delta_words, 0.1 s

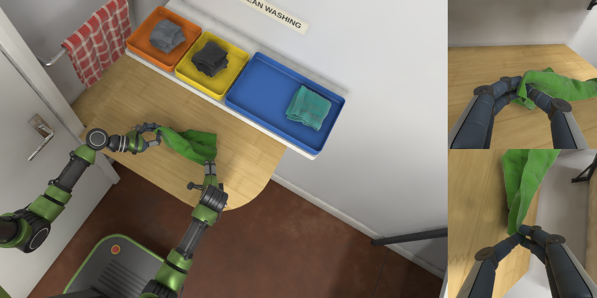R 74 1163 385, -3 45 89, -2 -89 45, 0, tips 0 -6 145, 12 4 147, -12 2 146. L -125 1134 506, 64 45 62, 70 0 -72, 0, tips 0 4 143, 12 -7 145, -12 -7 145. Base. Camera 1284, 11 93 36, 99 -11 0

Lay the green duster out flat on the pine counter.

R left 11 down 17 near 19 tipnear 3 ccw 1t500517491i500485492m500489494 L left 11 down 19 near 18 tipnear 2 ccw 1 tipleft 2t500490495i500508497m500508497 B500500500
